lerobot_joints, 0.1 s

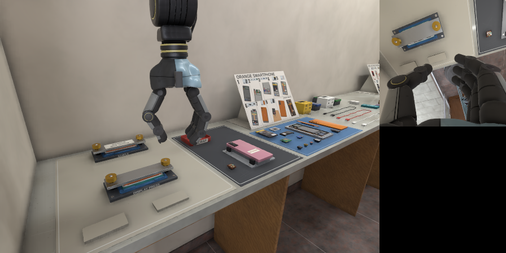R joints -26 35 -29 117 29 35 100, 636 19 178, 0 0 -100, -55 -83 0, 49, tips 0 -37 176, 30 35 178, 0 35 178, -30 36 178. Torso joints 645. Base. Camera 278 323 358, 68 -66 -33, -70 -71 -1
{"j1.pos": -25.8, "j2.pos": 35.1, "j3.pos": -29.4, "j4.pos": 116.9, "j5.pos": 29.1, "j6.pos": 35.1, "j7.pos": 100.1, "grip.pos": 32, "thumb_x.pos": 0.0, "thumb_y.pos": -37.3, "thumb_z.pos": 175.9, "index_x.pos": 30.3, "index_y.pos": 35.3, "index_z.pos": 178.2, "middle_x.pos": 0.0, "middle_y.pos": 35.0, "middle_z.pos": 178.5, "ring_x.pos": -30.3, "ring_y.pos": 35.5, "ring_z.pos": 177.8, "t1.pos": 645.0, "forward.pos": 0.0, "left.pos": 0.0, "turn_left.pos": 0.0}

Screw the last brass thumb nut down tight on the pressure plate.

{"done": true}
